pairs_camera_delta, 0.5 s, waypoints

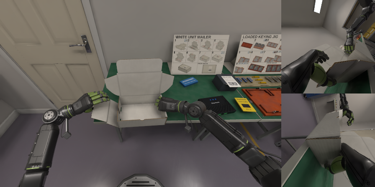R 123 74 687, -12 -3 99, -99 -7 -13, 5, tips 12 35 124, 21 53 125, 4 56 125, -13 58 122, -28 60 109. L -196 52 595, 64 -5 76, -61 57 55, 72, tips 15 -3 125, 21 -89 125, 4 -90 125, -12 -90 122, -28 -92 108. Base. Head 0 47. Camera 585, 0 -68 -73

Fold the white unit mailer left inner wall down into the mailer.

R: position x=-1 y=+6 z=+6 rotation rx=+0.3 ry=-0.2 rz=-0.1 grip=-5 thumb thumb_x=+4 thumb_y=+21 thumb_z=-8 index index_x=-1 index_y=-8 index_z=-3 middle middle_x=-1 middle_y=-3 middle_z=-2 ring ring_x=+0 ring_y=-3 ring_z=-1 little little_x=+0 little_y=-2 little_z=+0 | L: position x=-119 y=+3 z=-8 rotation rx=-0.6 ry=-6.0 rz=+5.6 grip=-15 thumb thumb_x=+0 thumb_y=-9 thumb_z=+0 index index_x=+0 index_y=+9 index_z=+0 middle middle_x=+0 middle_y=+6 middle_z=+0 ring ring_x=+0 ring_y=+6 ring_z=+0 little little_x=+0 little_y=+5 little_z=+1 | base forward=+0 left=+0 turn_left=+0.0
